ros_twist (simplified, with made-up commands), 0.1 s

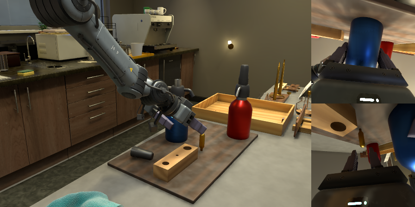R 383 -58 103, 72 26 -64, -34 94 0, 36. L 329 58 82, 68 -55 -47, 63 78 0, 86. Base. Camera 181 -857 432, 7 95 -29, 100 -8 0

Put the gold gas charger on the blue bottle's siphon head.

right_twist: {linear: {x: 0.050, y: 0.019, z: -0.108}, angular: {x: 0.00, y: 0.00, z: 0.07}}
right_gripper: {position: 0.036}
left_twist: {linear: {x: 0.000, y: 0.000, z: 0.000}, angular: {x: 0.00, y: 0.00, z: 0.00}}
left_gripper: {position: 0.078}
cmd_vel: {linear: {x: 0.000, y: 0.000}, angular: {z: 0.00}}
